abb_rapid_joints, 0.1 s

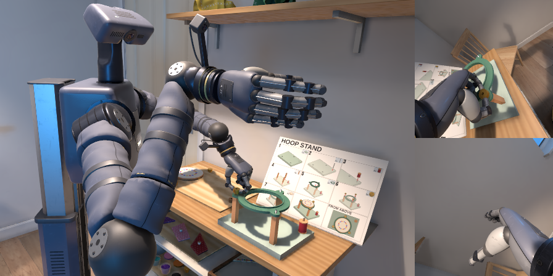R joints 33 66 15 142 14 -108 135, 426 -469 556, 99 -13 0, -13 -99 -7, 96, tips 15 -12 123, 21 106 124, 4 106 125, -13 107 122, -28 104 102. L joints 66 43 -80 123 50 -62 37, 451 51 134, 1 0 -100, -70 72 -1, 10, tips 18 -29 107, 18 -63 108, 7 -45 63, -10 -43 56, -22 -41 51. Torso joints 717. Base. Camera 227 -932 600, 11 96 -26, 99 -10 4
T_ROB_R: MoveAbsJ [33.1,65.7,14.5,141.7,14.3,-107.9,135.3], vmax, fine, tool0;
T_ROB_R: g_MoveTo 96.0;
T_ROB_R: Set_thumb [14.9,-12.0,123.1];
T_ROB_R: Set_index [21.1,105.7,124.2];
T_ROB_R: Set_middle [3.9,106.3,125.3];
T_ROB_R: Set_ring [-12.5,106.7,121.6];
T_ROB_R: Set_little [-28.2,104.4,102.2];
T_ROB_L: MoveAbsJ [65.9,42.8,-80.4,122.7,49.7,-62.5,36.6], vmax, fine, tool0;
T_ROB_L: g_MoveTo 10.4;
T_ROB_L: Set_thumb [17.7,-28.8,106.8];
T_ROB_L: Set_index [17.6,-63.2,108.2];
T_ROB_L: Set_middle [6.7,-45.2,62.9];
T_ROB_L: Set_ring [-10.2,-42.6,55.7];
T_ROB_L: Set_little [-21.8,-41.4,51.0];
Set_torso [717.1];
Set_base [0.0,0.0,0.0];

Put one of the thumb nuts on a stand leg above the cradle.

T_ROB_R: MoveAbsJ [33.2,65.8,14.4,141.5,14.4,-107.9,135.3], vmax, fine, tool0;
T_ROB_L: MoveAbsJ [76.7,44.1,-91.2,116.2,71.8,-48.0,8.6], vmax, fine, tool0;
T_ROB_L: g_MoveTo 0.0;
T_ROB_L: Set_thumb [17.7,-36.8,102.7];
T_ROB_L: Set_index [19.4,-52.2,103.3];
T_ROB_L: Set_middle [6.7,-45.3,62.9];
T_ROB_L: Set_ring [-10.6,-42.2,55.9];
T_ROB_L: Set_little [-21.4,-41.4,51.1];
